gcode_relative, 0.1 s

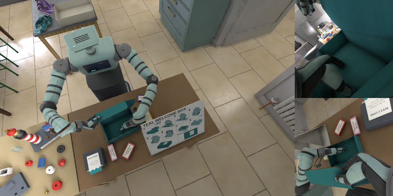R 567 -45 1004, -46 88 -9, 29 5 -96, 4, tips 15 24 105, 18 40 105, 2 40 104. L 597 92 794, -14 -3 -99, -17 99 -1, 74, tips 13 5 104, 18 -83 106, 4 -81 103. Base. Camera 957 178 1878, -44 10 -89, 29 95 -4

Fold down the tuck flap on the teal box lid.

T1 G91 G1 X3.6 Y-11.4 Z7.7 A0.9 B-6.1 C0.1 S22.5
T1 M100 (thumb) -0.6 -6.2 -0.5
T1 M100 (index) -0.5 5.9 -0.2
T1 M100 (middle) -0.4 8.1 0.5
T2 G91 G1 X0.0 Y0.0 Z0.0 A0.0 B0.0 C0.0 S72.6
